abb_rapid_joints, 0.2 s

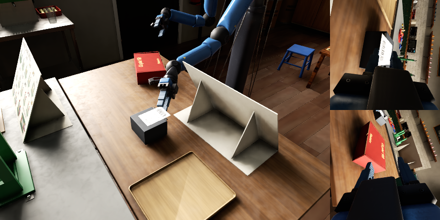R joints 14 -8 114 72 -75 -140, 496 -112 176, 55 80 -22, 38 -1 93, 60. L joints 16 33 49 -69 -38 153, 719 532 89, 56 76 -34, 41 10 91, 30. Torso joints 650. Base. Camera 984 1235 676, -29 -72 -63, -93 37 0
T_ROB_R: MoveAbsJ [14.5,-7.9,114.4,71.8,-74.9,-140.3], vmax, fine, tool0;
T_ROB_R: g_MoveTo 60.3;
T_ROB_L: MoveAbsJ [15.9,32.5,49.2,-68.6,-38.3,152.6], vmax, fine, tool0;
T_ROB_L: g_MoveTo 29.9;
Set_torso [649.7];
Set_base [0.0,0.0,0.0];

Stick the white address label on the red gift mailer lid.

T_ROB_L: MoveAbsJ [16.0,32.3,49.6,-68.2,-38.4,152.1], vmax, fine, tool0;
T_ROB_L: g_MoveTo 0.0;
